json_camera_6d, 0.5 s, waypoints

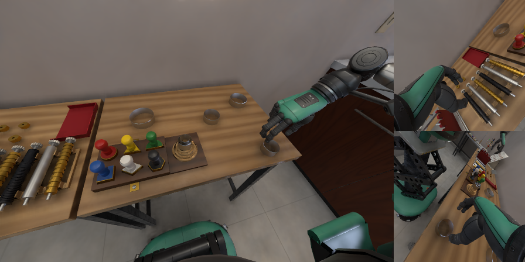R 250 11 403, -7 63 78, -96 17 -22, 68, tips 14 5 125, 24 89 125, 6 89 125, -10 41 66, -21 40 59. L -554 20 193, -6 63 77, -9 77 -63, 42, tips 15 -18 124, 24 -76 125, 7 -75 125, -10 -41 66, -22 -39 59. Base. Camera 396, 6 -63 -77
{"right": {"position": [0.250, 0.011, 0.403], "rotation": [0.266, 0.761, -0.592, -0.962, 0.168, -0.217], "gripper": 0.068, "thumb": [0.014, 0.005, 0.125], "index": [0.024, 0.089, 0.125], "middle": [0.006, 0.089, 0.125], "ring": [-0.010, 0.041, 0.066], "little": [-0.021, 0.040, 0.059]}, "left": {"position": [-0.554, 0.020, 0.193], "rotation": [0.995, 0.103, -0.012, -0.087, 0.769, -0.633], "gripper": 0.042, "thumb": [0.015, -0.018, 0.124], "index": [0.024, -0.076, 0.125], "middle": [0.007, -0.075, 0.125], "ring": [-0.010, -0.041, 0.066], "little": [-0.022, -0.039, 0.059]}, "base": [0.000, 0.000, 0.000]}

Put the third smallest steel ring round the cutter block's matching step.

{"right": {"position": [0.261, 0.020, 0.416], "rotation": [0.268, 0.758, -0.594, -0.962, 0.173, -0.213], "gripper": 0.068, "thumb": [0.015, 0.005, 0.125], "index": [0.024, 0.089, 0.125], "middle": [0.006, 0.089, 0.125], "ring": [-0.010, 0.041, 0.065], "little": [-0.022, 0.040, 0.059]}, "left": {"position": [-0.554, 0.020, 0.193], "rotation": [0.995, 0.103, -0.012, -0.087, 0.769, -0.633], "gripper": 0.042, "thumb": [0.015, -0.019, 0.124], "index": [0.024, -0.075, 0.125], "middle": [0.007, -0.075, 0.125], "ring": [-0.010, -0.041, 0.065], "little": [-0.021, -0.039, 0.059]}, "base": [0.000, 0.000, 0.000]}
